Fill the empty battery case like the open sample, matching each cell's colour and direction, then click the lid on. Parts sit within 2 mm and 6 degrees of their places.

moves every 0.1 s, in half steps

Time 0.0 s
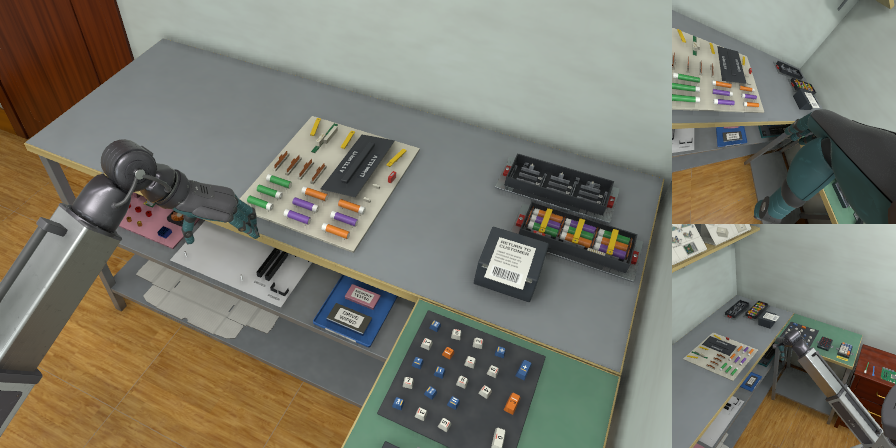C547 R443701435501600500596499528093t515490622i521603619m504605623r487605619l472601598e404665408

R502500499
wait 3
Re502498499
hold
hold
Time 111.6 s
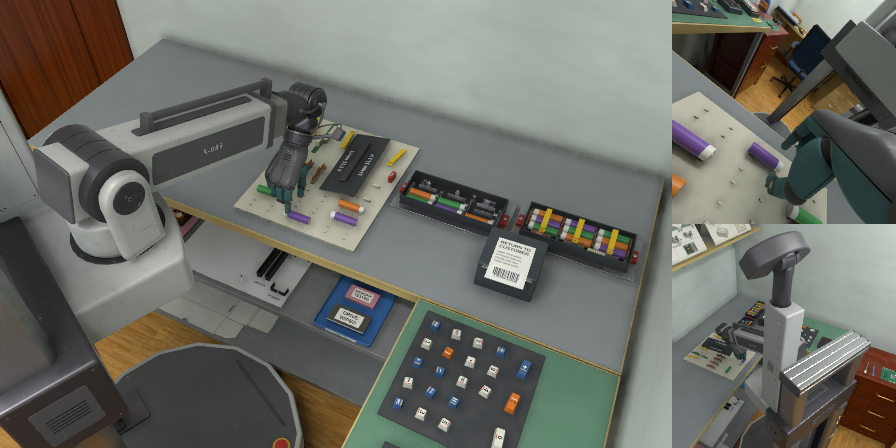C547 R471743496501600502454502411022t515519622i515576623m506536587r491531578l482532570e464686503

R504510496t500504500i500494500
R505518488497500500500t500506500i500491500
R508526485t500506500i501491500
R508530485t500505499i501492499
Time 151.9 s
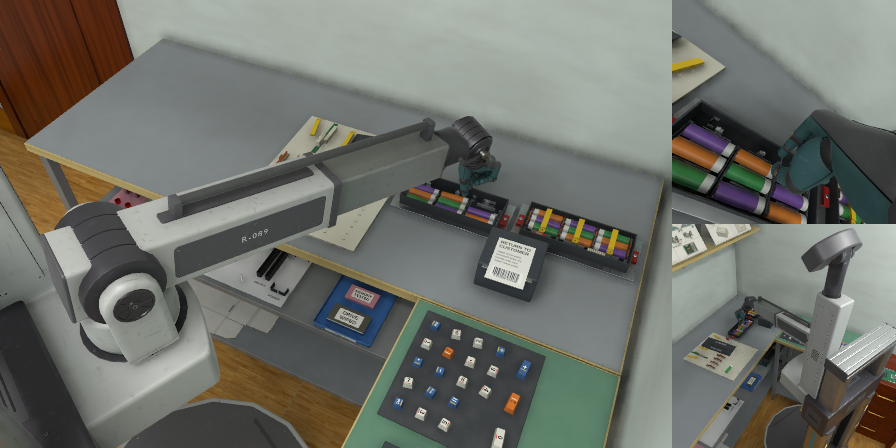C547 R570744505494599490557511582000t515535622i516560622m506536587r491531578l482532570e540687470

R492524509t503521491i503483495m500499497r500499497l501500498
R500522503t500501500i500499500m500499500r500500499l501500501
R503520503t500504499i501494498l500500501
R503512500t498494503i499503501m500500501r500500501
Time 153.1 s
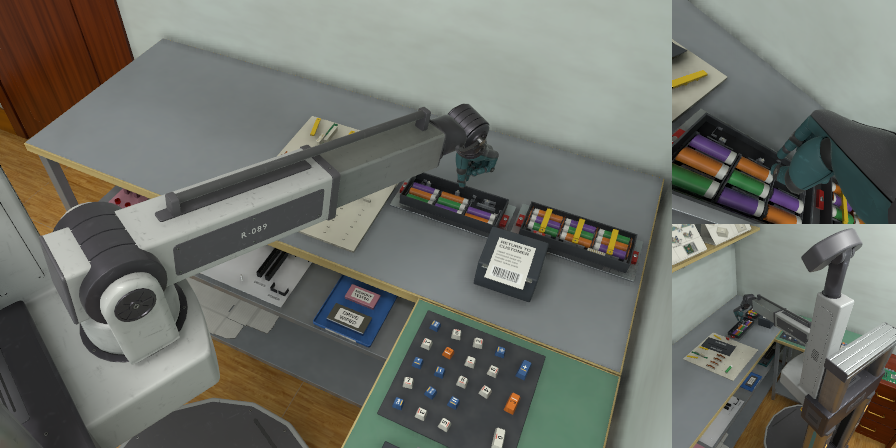C547 R569737506494599490557512582000t515535623i517558621m506537587r491531579l482532570e539681472

hold
hold
hold
R490498508t500497500i499503501
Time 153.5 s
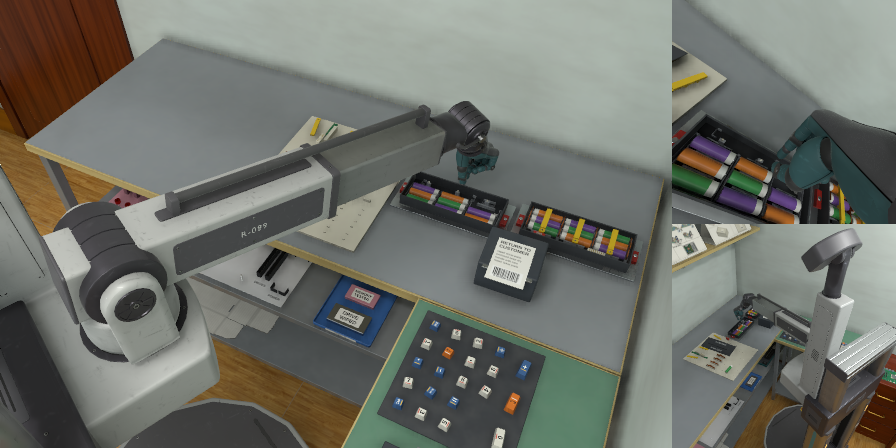C547 R568736506494599490557512581000t515537622i517558621m506537587r491531579l482532570e539680472

R475496515500498497500t500494499i499506501
R453494528497498494500t500491499i499509501
R434494537495498493500t500489500i499510501
R411494544495498490500t500488500i499511500
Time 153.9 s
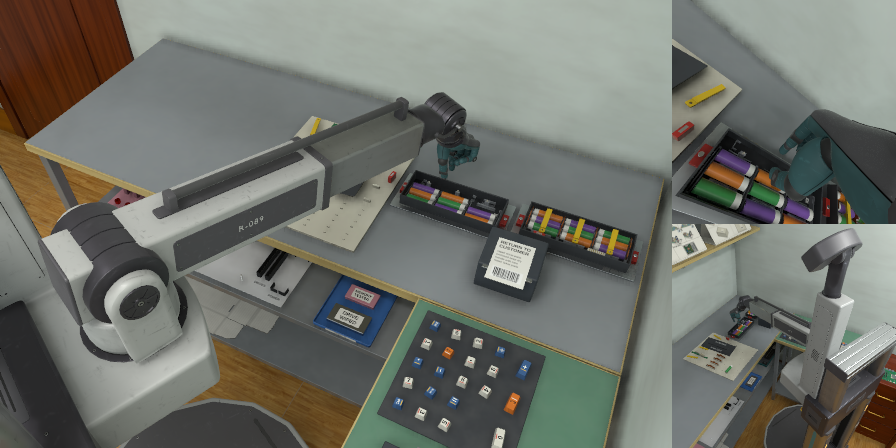C547 R560735511497599488556511582008t515529622i515567623m506537587r491531579l482532570e530679477

R396496546494496489500t500490500i500509500
R383498545492496488500t500494500
R379500541492496488500
R376500533492496488500
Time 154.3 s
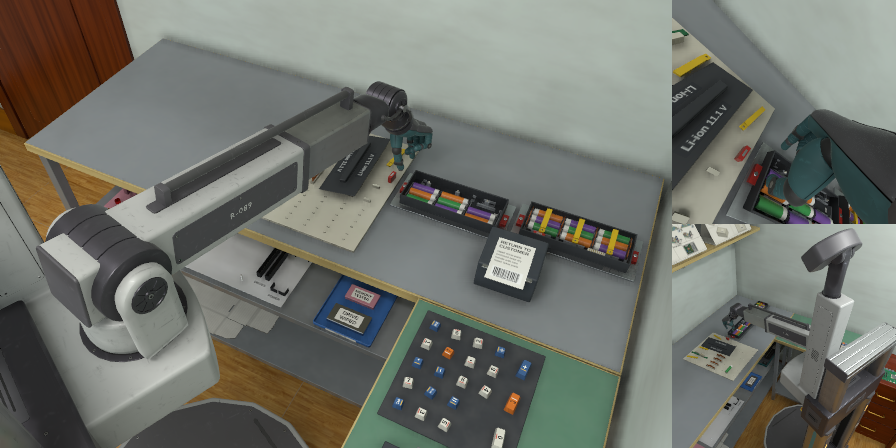C547 R533734521508598483555510583022t515519622i515576623m506537587r491531579l482532570e505679485

R374500526491496486500
R372500516491496486500
R372500507492496488500
R372502497494496486500
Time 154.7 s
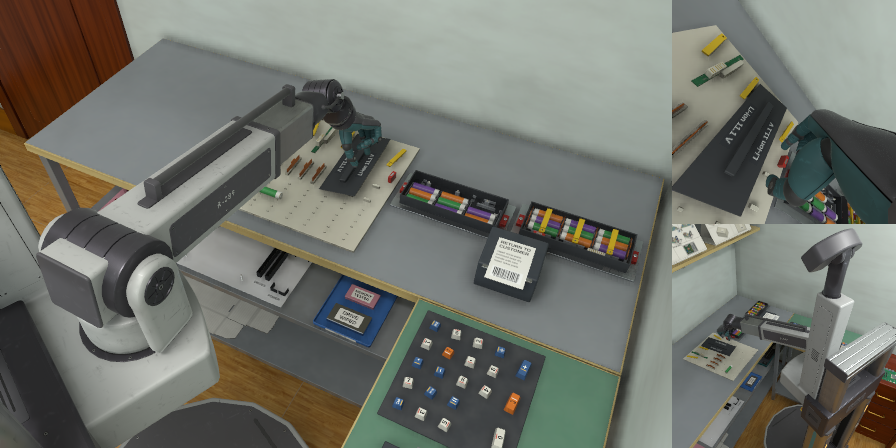C547 R506734524519596477554509584022t515519622i515576623m506537587r491531579l482532570e477679489

R372502489492496485500
R375500480491496486500
R377500472491496486500
R382506463491496486500
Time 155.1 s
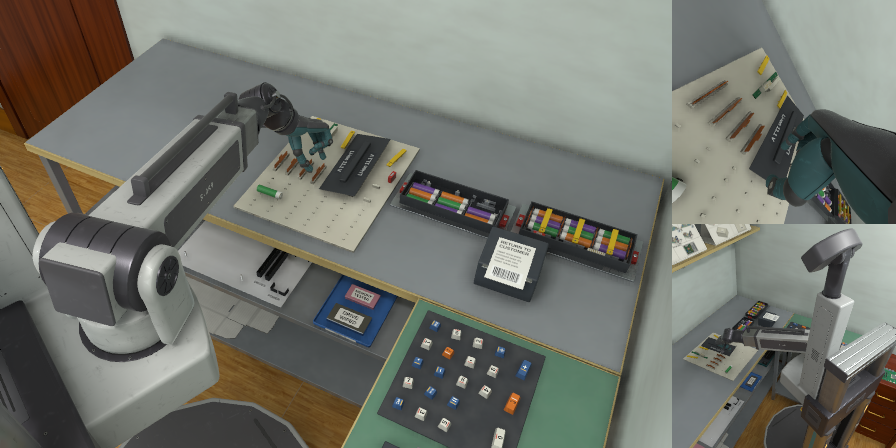C547 R479734520531591473552508585022t515519622i515576623m506537587r491531579l482532570e450680485

R388512457491496486500
R409520457494496489500
R429530462494496492500
R455530472494498495500
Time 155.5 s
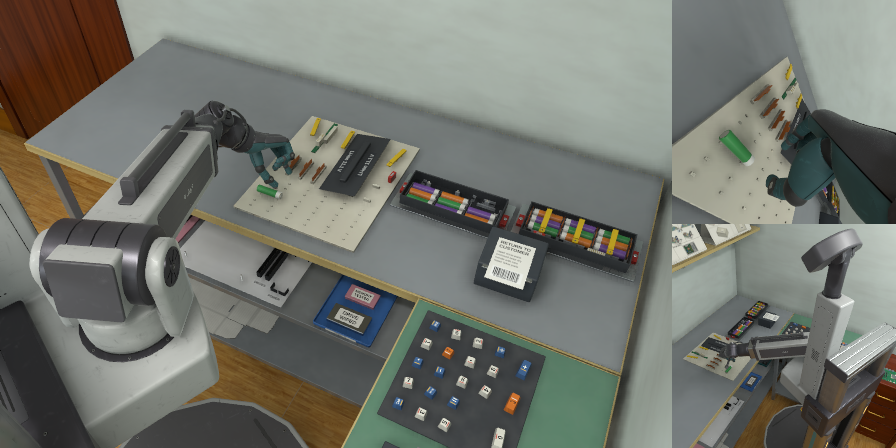C547 R461739511540587470550507586022t515519622i515576623m506537587r491531579l482532570e429685477

R474522481
R490512491
R497504497500500500500
hold
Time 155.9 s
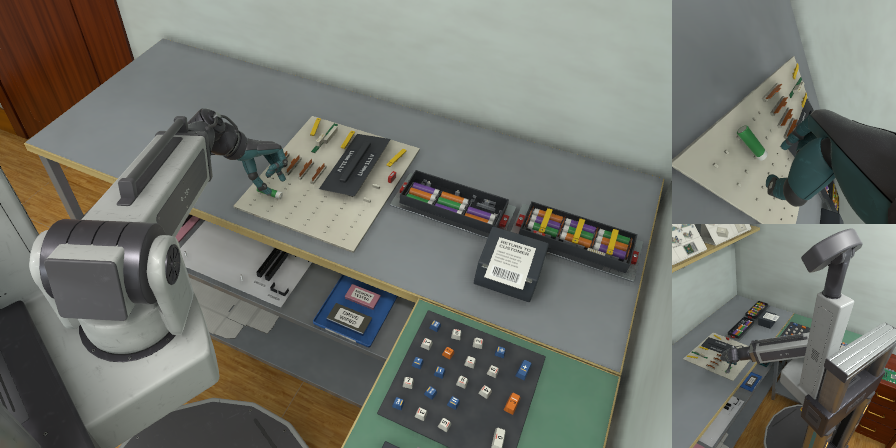C547 R458741509541586469550507586022t515519622i515576623m506537587r491531579l482532570e426687475

R503500500
hold
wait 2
R506498500
hold
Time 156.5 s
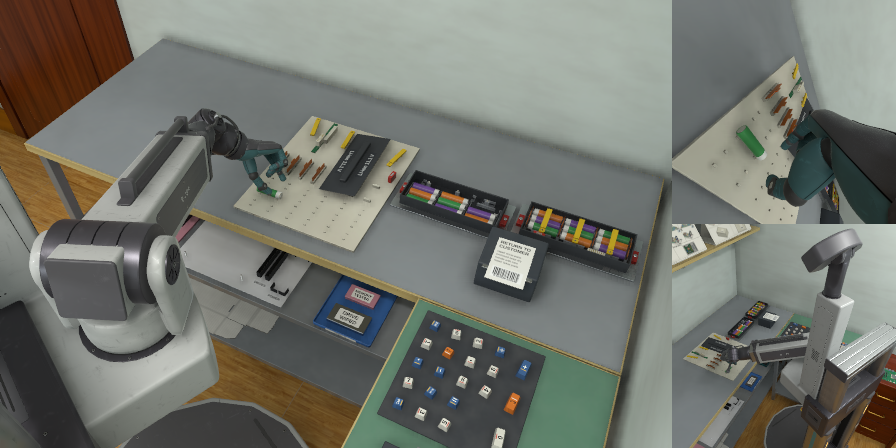C547 R459741509540586469550507586022t515519622i515576623m506537587r491531579l482532570e426687475

R503500500
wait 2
R499510504499500501500t500504500i500498500
R495522512t500506500i500496500
R492532515
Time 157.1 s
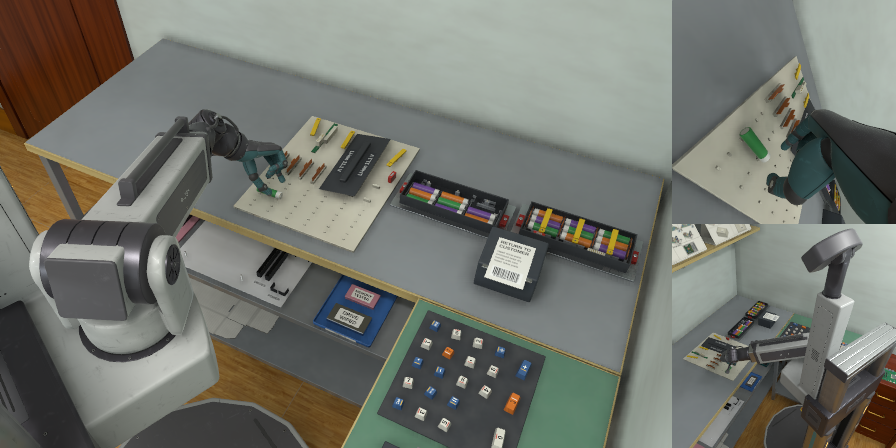C547 R458742510540586469550508586020t515521622i515575623m506536587r491531579l482532570e425689477

R491536513500500503500t500504500i500496500
R495534509t500504500
R499526504t500504500i500496500
R501514501t500504500
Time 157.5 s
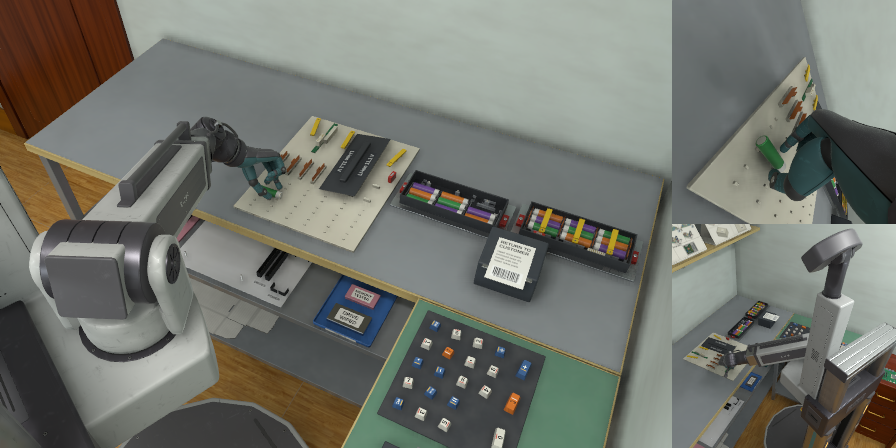C547 R456750513539586468550509586011t515527622i516570623m506536587r491531579l482532570e424694479

Rt500504500i500496500
Rt500504500i500496500
Rt500504500i500496499
Rt500504500i500495499
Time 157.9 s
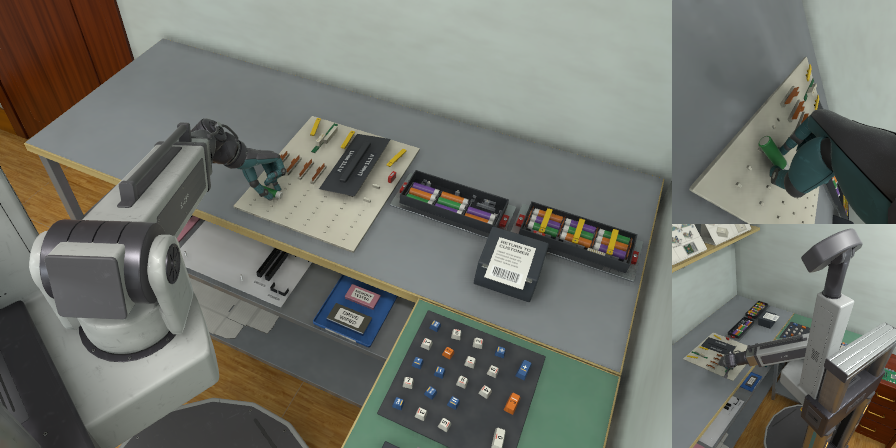C547 R456751513539587469550509586004t515532622i516565623m506536587r491531579l482532570e424695479

Rt500504500i500498500
Rt500501500i500504501
Rt500506498i500499500m500499498r500500498l501500499
Rt501511496i501493499m500498496r500499496l501499496
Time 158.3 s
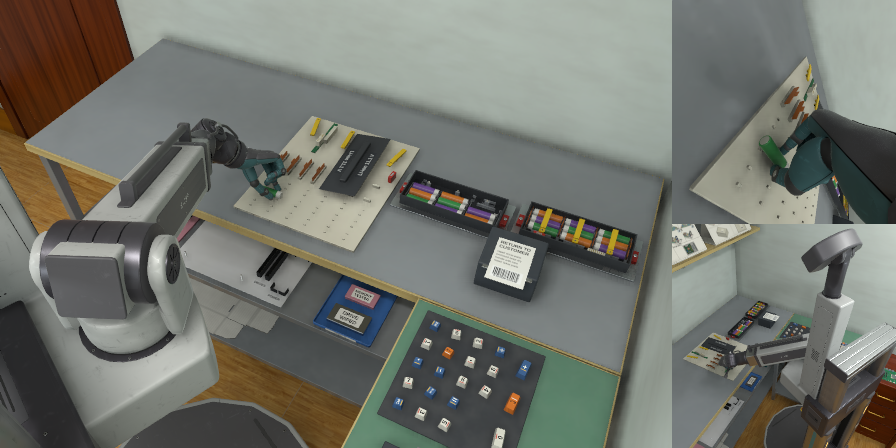C547 R456751513539587469550509586002t515533622i516565623m506536586r491531578l482532570e424695479

Rt501513495i501489498m500498496r500499496l502499496
R503500500m500498496r500499496l502499496
Rt502516495i502488497m500498496r500499496l502500496
Rm500499496r500499496l501499496
